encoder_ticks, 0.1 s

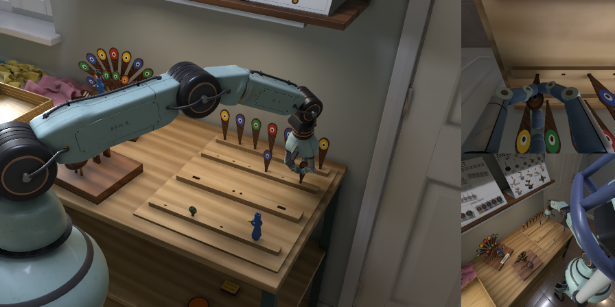R joints 29 71 41 12 52 -96, 657 -344 76, 24 1 -97, 48 87 12, 1, tips 0 -7 144, 8 2 144, -10 3 146. Torso joints 314. Base. Camera -496 -694 919, 74 38 -56, 47 -88 3
2383,2860,2513,2181,2644,960,1,0,-7,144,8,2,144,-10,3,146,314,0,0,2048

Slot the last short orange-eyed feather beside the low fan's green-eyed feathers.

2384,2853,2519,2181,2641,959,17,0,8,133,-16,-7,127,21,-11,122,314,0,0,2048
